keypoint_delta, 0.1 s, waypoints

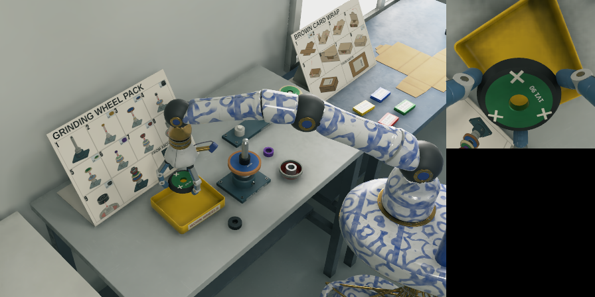R -112 1188 1134, 0 100 0, -31 0 -95, 85, tips 0 -52 146, 43 24 146, -42 25 147. Base. Camera 2140, 0 68 73, 100 0 0

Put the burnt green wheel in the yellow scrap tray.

R502515501493501486502500514t500508499i486493498m514494498 B500500500
